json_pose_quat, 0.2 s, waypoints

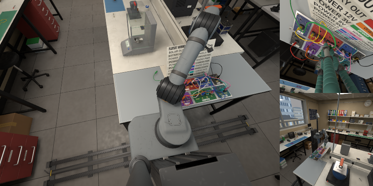R 507 -306 1070, -18 5 -98, 96 -23 -19, 15. Base. Camera 3 157 1709, 46 -8 -89, -17 -98 0
{"arm": {"position": [0.507, -0.306, 1.070], "rotation": [0.078, -0.781, -0.617, 0.056], "gripper": 0.015}, "base": [0.000, 0.000, 0.000]}

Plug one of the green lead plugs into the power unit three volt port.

{"arm": {"position": [0.500, -0.318, 1.070], "rotation": [0.049, -0.848, -0.526, 0.027], "gripper": 0.010}}
